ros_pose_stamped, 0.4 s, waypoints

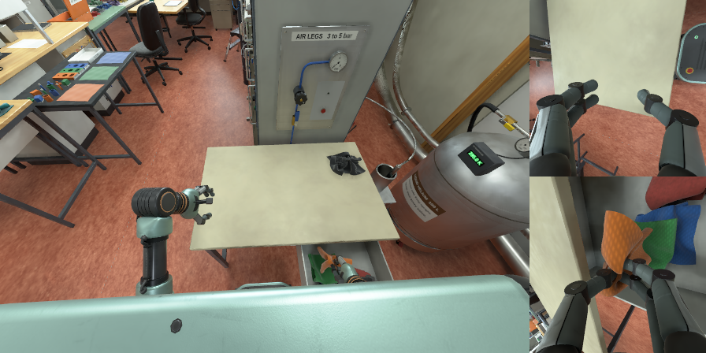R 238 -300 778, 53 -1 -85, -85 1 -53, 0, tips 0 -6 145, 12 9 146, -12 7 147. L 422 182 999, 40 -25 -88, -91 0 -41, 55, tips 0 37 145, 12 -35 147, -12 -35 146. Base. Head -3 55. Camera 123 -4 1588, 57 -3 -82, -5 -100 0
right_pose: {position: {x: 0.2379, y: -0.3001, z: 0.7776}, orientation: {x: -0.676, y: 0.683, z: -0.196, w: 0.194}}
right_gripper: {position: 0.0000}
right_thumb: {thumb_x: 0.0000, thumb_y: -0.0058, thumb_z: 0.1455}
right_index: {index_x: 0.0115, index_y: 0.0092, index_z: 0.1459}
right_middle: {middle_x: -0.0115, middle_y: 0.0067, middle_z: 0.1471}
left_pose: {position: {x: 0.4220, y: 0.1819, z: 0.9993}, orientation: {x: -0.666, y: 0.705, z: -0.234, w: 0.059}}
left_gripper: {position: 0.0549}
left_thumb: {thumb_x: 0.0000, thumb_y: 0.0368, thumb_z: 0.1452}
left_index: {index_x: 0.0115, index_y: -0.0355, index_z: 0.1466}
left_middle: {middle_x: -0.0115, middle_y: -0.0351, middle_z: 0.1464}
base: {forward: 0.0000, left: 0.0000, turn_left: 0.000}
head: {pan: -0.051, tilt: 0.960}

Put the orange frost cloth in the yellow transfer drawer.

right_pose: {position: {x: 0.2655, y: -0.2996, z: 0.7494}, orientation: {x: -0.651, y: 0.703, z: -0.208, w: 0.194}}
right_thumb: {thumb_x: 0.0000, thumb_y: 0.0186, thumb_z: 0.1306}
right_index: {index_x: 0.0115, index_y: -0.0091, index_z: 0.1370}
right_middle: {middle_x: -0.0115, middle_y: -0.0140, middle_z: 0.1360}
left_pose: {position: {x: 0.4221, y: 0.1820, z: 0.9992}, orientation: {x: -0.666, y: 0.705, z: -0.234, w: 0.058}}
left_gripper: {position: 0.0550}
left_thumb: {thumb_x: 0.0000, thumb_y: 0.0369, thumb_z: 0.1452}
left_index: {index_x: 0.0115, index_y: -0.0356, index_z: 0.1466}
left_middle: {middle_x: -0.0115, middle_y: -0.0353, middle_z: 0.1463}
head: {pan: -0.053, tilt: 0.961}
